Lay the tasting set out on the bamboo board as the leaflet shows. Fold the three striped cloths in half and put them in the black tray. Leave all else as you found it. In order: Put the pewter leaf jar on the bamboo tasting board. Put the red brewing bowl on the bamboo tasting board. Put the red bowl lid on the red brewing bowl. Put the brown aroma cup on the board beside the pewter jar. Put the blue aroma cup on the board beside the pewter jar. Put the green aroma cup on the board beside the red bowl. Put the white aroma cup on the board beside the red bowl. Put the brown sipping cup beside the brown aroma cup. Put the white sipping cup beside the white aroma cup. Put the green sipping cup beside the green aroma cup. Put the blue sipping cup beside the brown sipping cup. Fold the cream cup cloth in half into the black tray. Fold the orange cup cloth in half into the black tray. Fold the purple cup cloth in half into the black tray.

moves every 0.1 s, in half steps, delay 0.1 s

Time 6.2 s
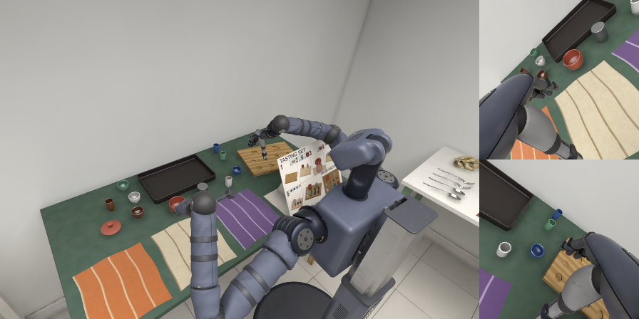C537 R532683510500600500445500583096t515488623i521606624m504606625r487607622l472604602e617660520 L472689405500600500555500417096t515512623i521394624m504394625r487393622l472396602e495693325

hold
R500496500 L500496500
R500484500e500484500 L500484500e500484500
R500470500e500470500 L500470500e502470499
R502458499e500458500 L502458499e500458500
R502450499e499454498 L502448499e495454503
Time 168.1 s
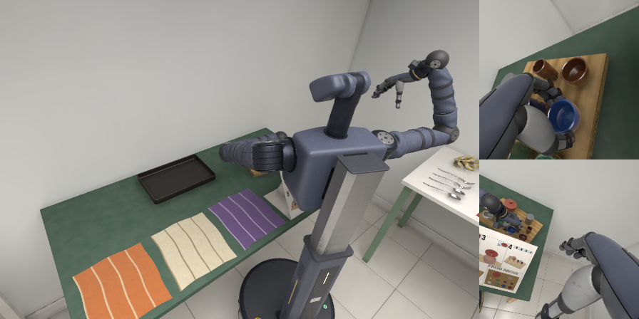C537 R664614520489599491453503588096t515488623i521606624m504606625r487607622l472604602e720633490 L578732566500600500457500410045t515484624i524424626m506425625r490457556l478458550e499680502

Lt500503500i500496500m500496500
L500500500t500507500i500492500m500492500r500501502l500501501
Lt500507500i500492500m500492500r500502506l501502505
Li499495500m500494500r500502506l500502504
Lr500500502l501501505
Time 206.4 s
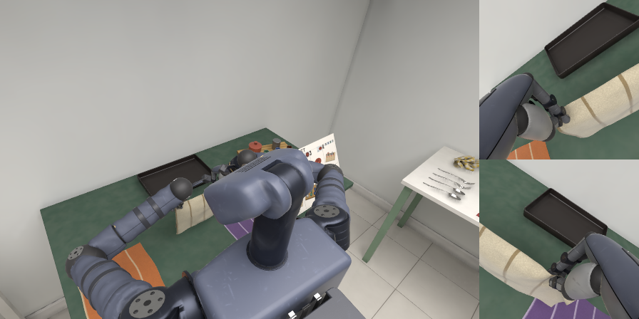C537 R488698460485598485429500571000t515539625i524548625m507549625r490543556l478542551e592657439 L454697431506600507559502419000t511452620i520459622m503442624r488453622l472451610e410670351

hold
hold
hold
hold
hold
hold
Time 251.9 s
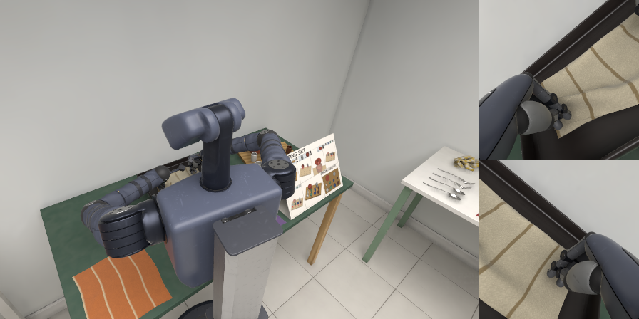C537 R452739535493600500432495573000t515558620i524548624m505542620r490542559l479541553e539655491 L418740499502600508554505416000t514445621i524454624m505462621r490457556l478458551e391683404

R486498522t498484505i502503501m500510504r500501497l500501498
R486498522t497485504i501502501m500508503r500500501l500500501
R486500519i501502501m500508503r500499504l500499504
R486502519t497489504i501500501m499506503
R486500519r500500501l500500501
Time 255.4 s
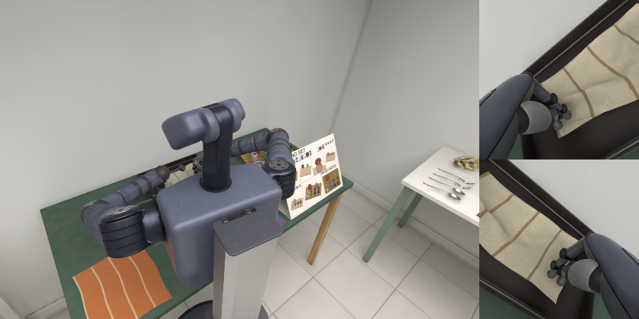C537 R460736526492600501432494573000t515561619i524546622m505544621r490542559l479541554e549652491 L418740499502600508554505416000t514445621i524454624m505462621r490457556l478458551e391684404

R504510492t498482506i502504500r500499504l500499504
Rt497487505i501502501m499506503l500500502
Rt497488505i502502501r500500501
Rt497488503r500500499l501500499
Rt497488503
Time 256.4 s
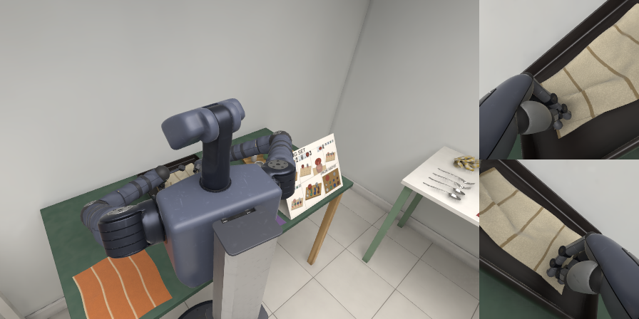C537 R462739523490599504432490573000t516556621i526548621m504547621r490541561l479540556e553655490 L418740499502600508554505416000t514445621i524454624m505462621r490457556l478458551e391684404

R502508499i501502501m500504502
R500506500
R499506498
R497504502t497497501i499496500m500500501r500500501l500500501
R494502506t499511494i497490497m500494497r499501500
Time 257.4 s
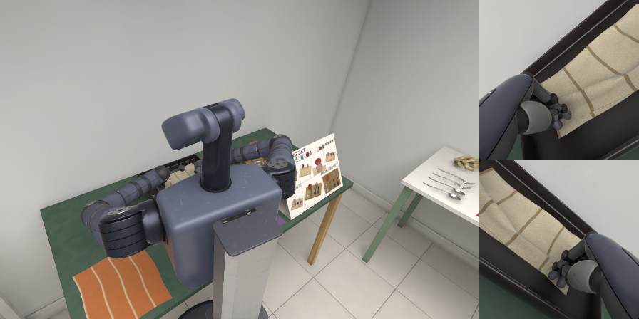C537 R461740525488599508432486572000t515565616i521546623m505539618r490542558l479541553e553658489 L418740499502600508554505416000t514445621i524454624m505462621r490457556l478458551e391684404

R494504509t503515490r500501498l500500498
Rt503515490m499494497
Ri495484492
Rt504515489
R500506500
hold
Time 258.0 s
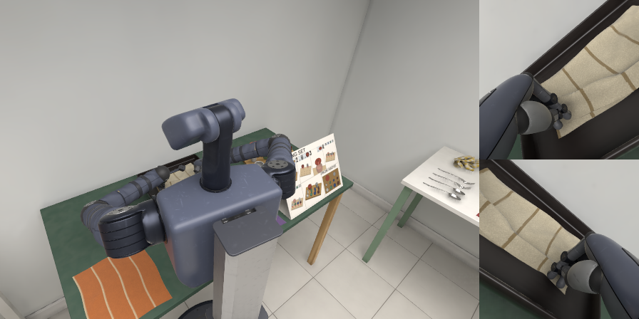C537 R460740527488599508433486572000t516564616i523546624m505539619r490543556l478541551e552658489 L418740499502600508554505416000t514445621i524454624m505462621r490457556l478458551e391684404

hold
R498500501499500498500
R496494505496500498500
R491494508496500498500
R491496511498500497500
R492500510497500495500
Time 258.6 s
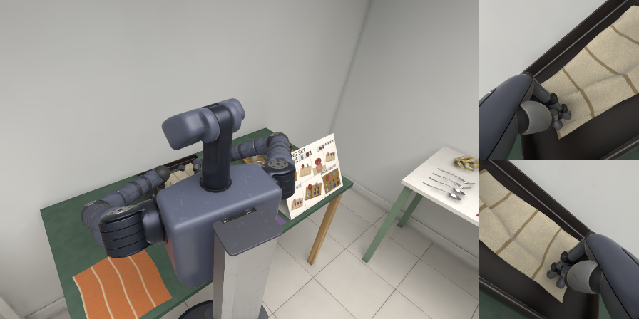C537 R459739528489599506432488573000t516564616i524546624m505539619r490543556l478541551e550657490 L418740499502600508554505416000t514445621i524454624m505462621r490457556l478458551e391684404

R489498509
R489498509496500498500
R493500507495500496500
R494500506
hold
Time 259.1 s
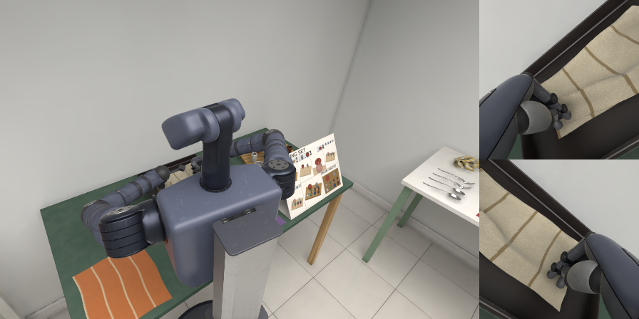C537 R456739530492600502432493573000t516564616i524546624m505539619r490543556l478541551e545654491 L418740499502600508554505416000t514445621i524454624m505462621r490457556l478458551e391684404

Rt500491505i499498499m500506504r500501498l500501499
Rt499488506i500500498m500508504l500501498
Rt498485508i500501499m500509504r500501498
R500500500t498483507i501502499m500509503r500499501l500500501
Rt497479508i502505500m499510504r500498504l501498504
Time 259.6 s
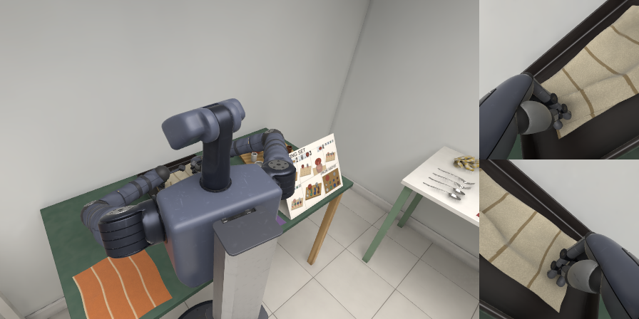C537 R456739530493600503432493573000t515563618i524547623m505543621r490544554l478542549e544654491 L418740499502600508554505416000t514445621i524454624m505462621r490457556l478458551e391684404

Rr500497507l501498506
Rt497480507i502504500m499508503r500498507l501498506
Rt497486504i502501499m499507502r500499505
R501496494503500498500t496483505i502502500m499508503r500500502 L502498499503498508500t504481489i496510495m500503497r500500502l500501501
R502492492508500497500t496480506i502507501m499512503r500500502l500500502 L503492498506498516500t502502499i499498499m501490502r500501503l501503503
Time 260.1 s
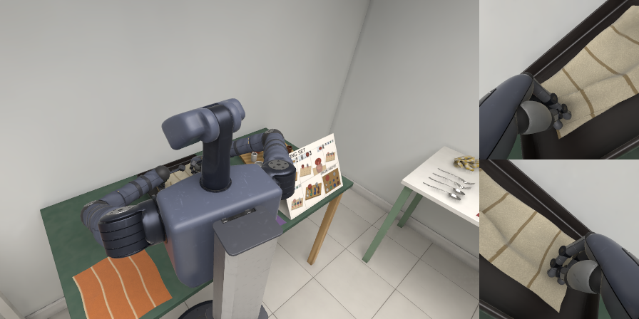C537 R456739530493600503432493573000t516557620i525547621m504546620r490540563l479540557e544654491 L418740499501600508554506416000t514445621i524454624m505462621r490457556l478458551e391684404

R503492491506500498500t496478506i502513502m499515503r500500502 L504490499504500514500t501517503i500488501m501481505r500502508l501502507
R505498489t496479505i502512502m500514503r500500502l500500502 Lt501520503i501486501m501484504r500501505l501501505
R503500491i501507501r500500502 L502498499t500523505m501483506
R503502491t499493501i500503501 Lm501482508r500500502l500500502
R503502491t501497500i499501501m501500501 L502502499
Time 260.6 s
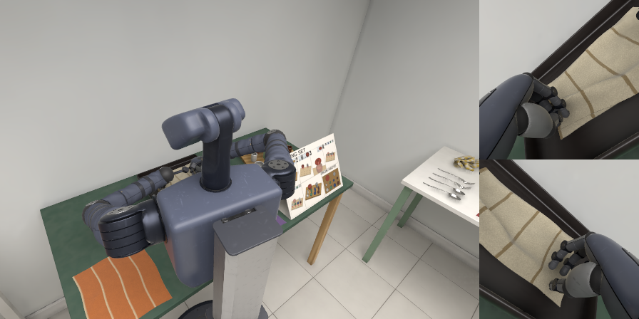C537 R457737528494600506432491573012t512534626i528560622m504562624r490540566l478539559e547654491 L418738499494599510554512417000t515445617i523451621m505458617r490459563l479461557e392684405

R505502489t501499499i498500501 Lr500500502l500500502
Rt502500499i498499501 Lr500500502
Rm501499500
Rt501500499i499500501 Lr500501501
Rt501500499
hold
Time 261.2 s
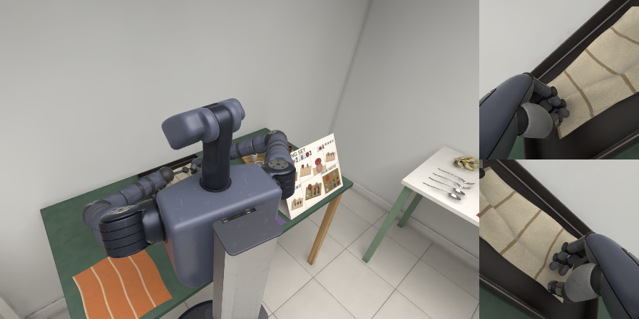C537 R458738526494600506432492573013t514533625i525561625m505562625r490540566l478539559e548655490 L419738499494599510554512417000t515445617i523451621m505458617r490460566l478461559e392684405

Ri499500500
Rt501500500i499500501m501499501
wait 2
R501500497 L504488495i502489504
R502502496 L508478490t500530507i502482504m501474509
L504482492t500532507i502481504m501475508
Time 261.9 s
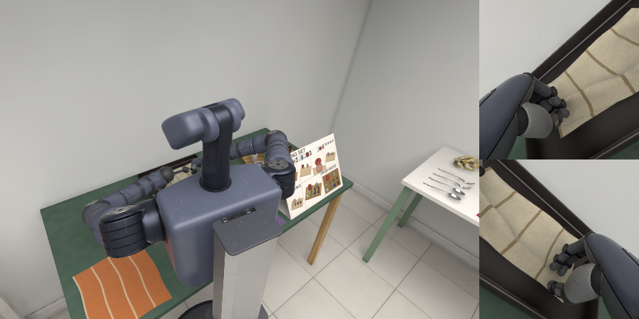C537 R458738526494600506432492573012t515533625i524561626m507561626r490540566l478539559e548655490 L419737498494599510554512417000t515445617i523451621m505458616r490460566l478461559e391684405

R502502499 L501490497i502480504
R502504499 L500494500e498492504
L501494502t499533508i503479506e498490504
R500502500 L502494499i503479506m500477511
R499504498 L502494499i500490502m500482507
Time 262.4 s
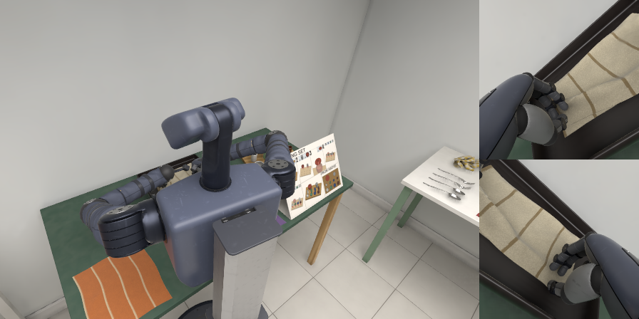C537 R459739526494600506432492573012t515533625i524561626m507561626r490540566l478539559e548655490 L419734498494599510554512417016t515467623i525433626m506439623r490460566l478461559e390682405

Lm500493502
Lt500501500m500497500
hold
Rt501499500 Lt501499500i499501499m501500499
Rt501499499 Lt501496501i499508499m501505500
R500502500504500502500 L499502506501500502500t501489501m501510500
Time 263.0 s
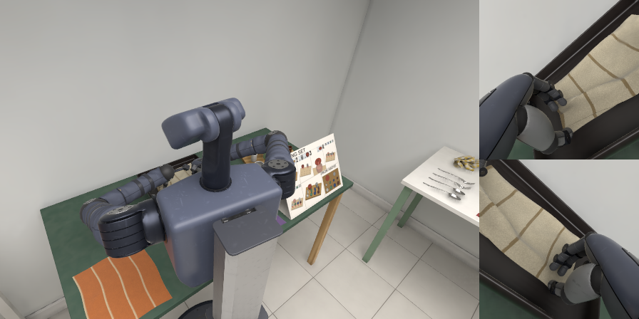C537 R459739526494600506432492573012t515533624i524561626m507561626r490540566l478539559e548655490 L420733498494599510554512417033t514477624i524429626m506429625r490460566l478461559e390682405

R500500500506500506500 L498506508504500502500m500505500
R501500502507500507500 L499506510504500502500t500495500i500505500m500505500
R500500500507500507500 L499508510504500502500t500498499i500502500m500503499
R498500504t500500501 L498508508t501489496i499506498m500508497r500499498l500500498
R496502508 L498508504t500496499i500502499m500502499r500499500l501500500
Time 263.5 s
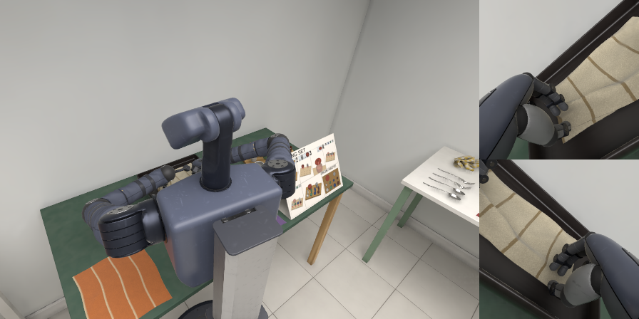C537 R458739526489599511432485572013t515533624i524561626m507560626r490540566l478539559e551658489 L419735500492599513554516417013t515467624i524439625m507439625r490460566l478461559e392682406

R493502507 L497510502t501491498i500504499m499503499r500500498l501500499
R494502506 L498510501t501488496i499506499m499504499r500500497l501500497
R494502506 L499510503t499506502i500498502m500498502r500500501l500500501
R496502508 L499508503i501496502
R496502508 L499508503r500500502l500500502
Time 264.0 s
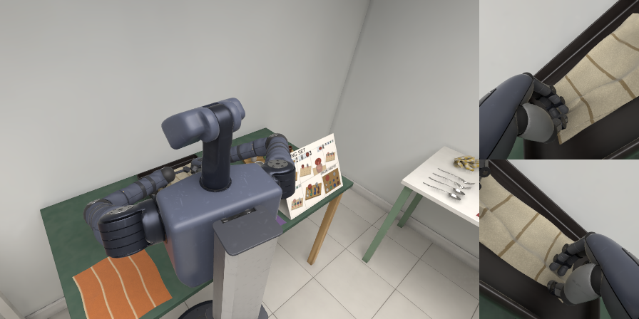C537 R457738528489599511432484572013t515533624i524561626m507560626r490540566l478539559e549658490 L419737501492599513554516417003t515460623i523442625m506443624r490460565l479461558e392683406

R496502508 L498510501i501498500m500497501r500500501
R496502505 L497510502
hold
Li499501500m500498500
hold
Rt500496500i500503500m500504500 Lt500504500i500497500m501495500
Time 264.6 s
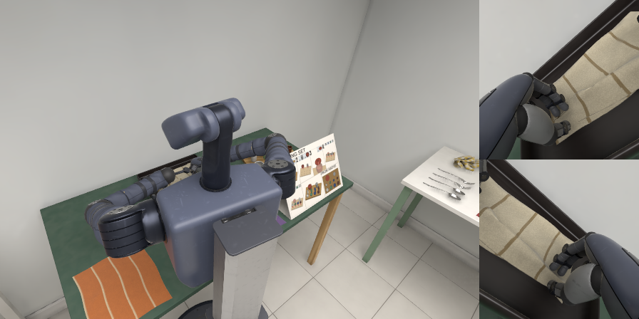C537 R456738529489599511432484572012t515533624i524561626m507560626r490540566l478539559e548658490 L419739501492599513554516417013t515467624i524439626m506439625r490460566l479461559e393684406

R497504502496500498500t500485500i500512500m500512500 L498502504497500499500t501514500i500488500m501486500
R494504506494500494500t500475499i500519499m500519499 L496504505496500498500t501525499i500481500m500480500
R494504506t500473499m500515500 L497504507495500496500t501526499m500486500
R495504503497500495500t500478499i500508500 L496504505t500522499m499495500
R496506505495500496500t500485499 L496504505497500499500t500515499
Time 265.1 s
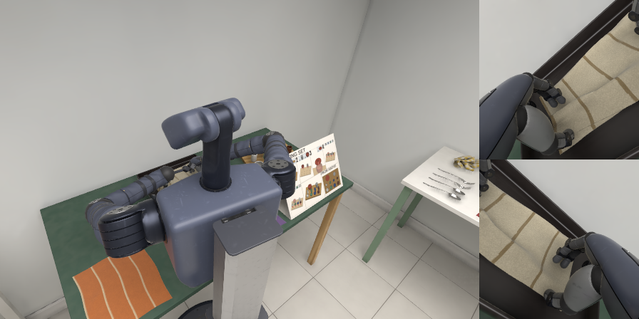C537 R455738530492599509432488572048t515515624i524578625m507578625r490540566l478539559e545656490 L418738502493599511554513417049t516484624i524422626m507420625r490460566l479461559e394683407

R494506506496500498500 L496506505497500499500
R496504505498500497500t500497500 L496506505497500499500t500504500
R496504505t500501501 L496504505t500500501
R496502505499500498500t500503501 L496504505499500498500t499497501
R496502508499500498500t500506501 L494504506t499495501
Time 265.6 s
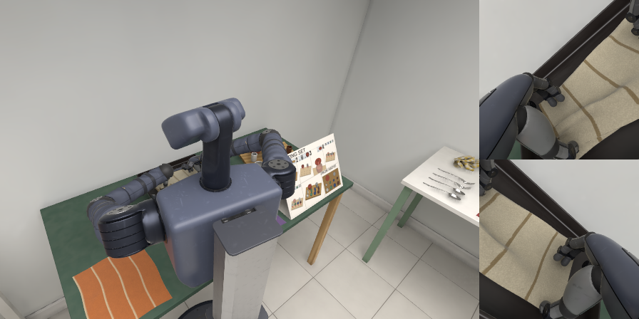C537 R454739531495600506432492573063t515502623i524580626m507580626r490540566l478539559e542654491 L417738504494599508554510417063t516497623i524420626m506420626r490460566l479461559e394682408

R494504509499500498500t500507501 L493504507499500498500t499494500
R494504506499500498500t499508500e487490502 L494504506t500493500
R494502506499500498500t499508500e487492502 L494504506498500501500t500492500
R494502506497500499500t500508500 L494502506t500493501
Rt500506500 L496502505500500500500t500494501
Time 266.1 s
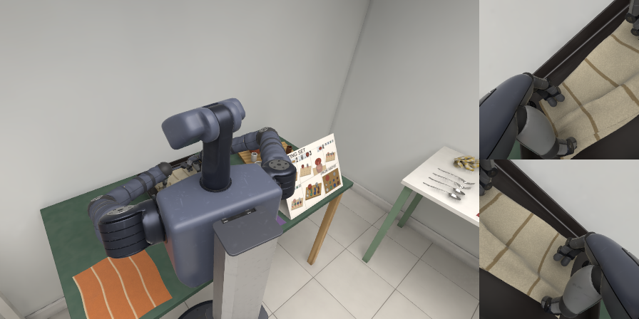C537 R453739532497600504432495573055t515510624i524580626m507580626r490540566l478539559e538652491 L416739505496600507554508416056t515491624i524420626m506420626r490460566l479461559e395682409

R499502503 Lt500495500
hold
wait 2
Rt500500501
Lt500501501
L498504501496500498500
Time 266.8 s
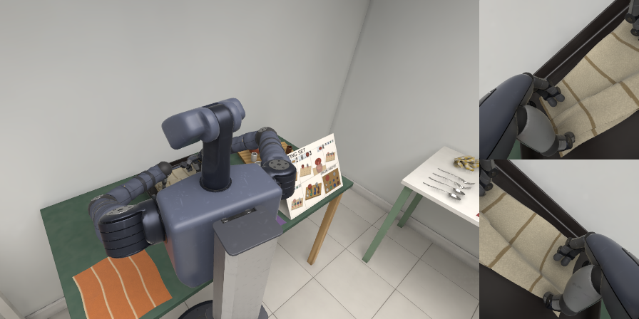C537 R453739533497600503432496573050t515515624i524580626m507580626r490540566l478539559e538652491 L416739505496600507554508416049t515484624i524420626m506420626r490460566l479461559e395682409

Rt500499500 L499506503495500496500
L499506503495500496500t500502500
L498506501493500497500t501502500
Rt501498500 L500506500t501503500
hold
